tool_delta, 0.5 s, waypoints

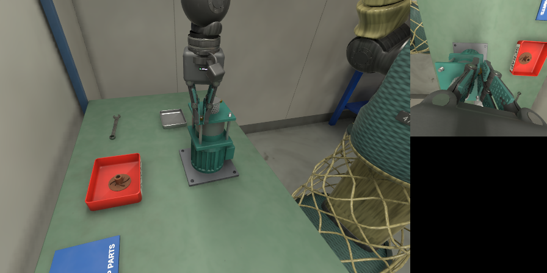R 3 252 418, 0 100 -1, -100 0 -3, 8. Camera 1234, 3 61 79, 100 -5 0

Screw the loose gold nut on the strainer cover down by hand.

R500500500500499628492
